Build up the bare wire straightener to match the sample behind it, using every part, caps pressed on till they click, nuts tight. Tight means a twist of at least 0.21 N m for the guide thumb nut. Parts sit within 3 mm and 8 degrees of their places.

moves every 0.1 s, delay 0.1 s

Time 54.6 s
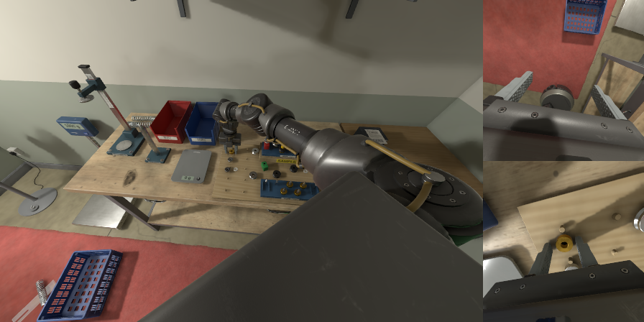C551 R484675405499600501600501490044e512581360 L283628219499600501509499600110e345543212 E468552

hold
hold
hold
hold
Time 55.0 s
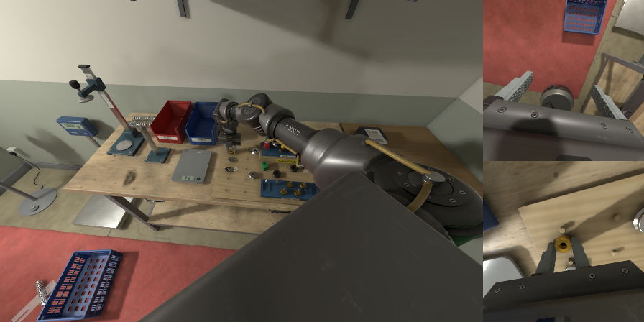C551 R484675405499600501599501490029e512581360 L283628219499600501509499600110e345543212 E468552

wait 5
R500507509
hold
hold
R504499502
R511490494499500499500
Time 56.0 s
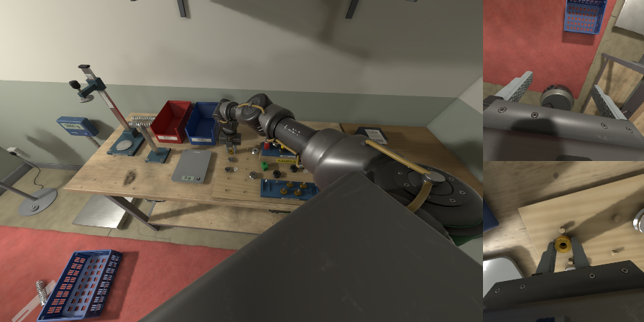C551 R484675405499600501599501490028e512581360 L283628219499600501509499600110e345543212 E468552

R522483483
R531483469
R539485462
R540487459
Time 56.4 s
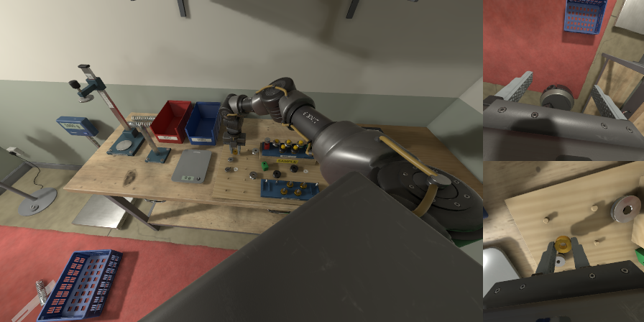C551 R494669396500600502599501490028e538569369 L283628219499600501509499600110e345543212 E468552

R540490459
R540492459
R541493460
R542493459
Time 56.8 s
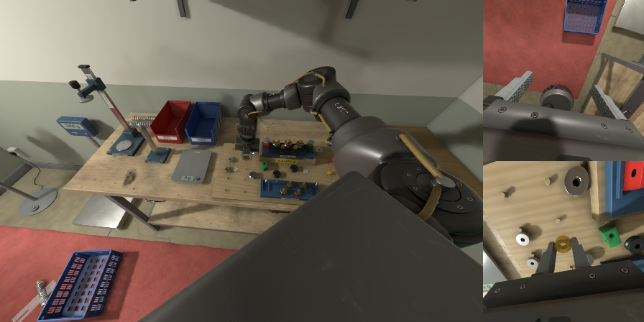C551 R510664380499600502600501490028e561565369 L283628219499600501509499600110e345543212 E468552

R542493459
R541493459
R541494459
R541495459
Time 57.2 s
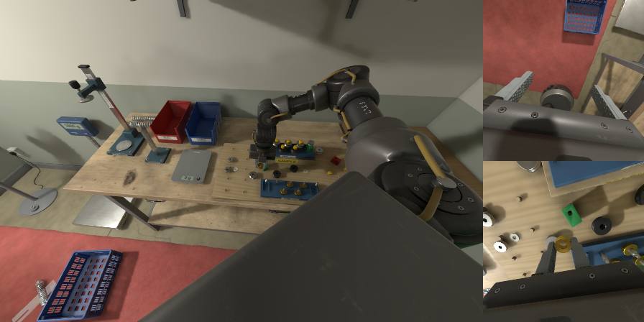C551 R523660366499600501599501490028e574564367 L283628219499600501509499600110e345543212 E468552

R537499463
R530503470
R518507483
R507508494
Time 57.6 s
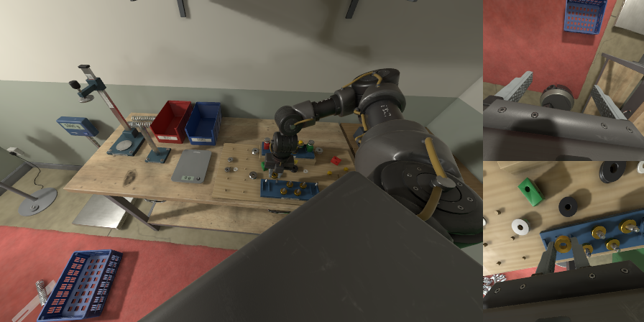C551 R538659352499600501599501490028e589564361 L283628219499600501509499600110e345543212 E468552

hold
hold
hold
hold
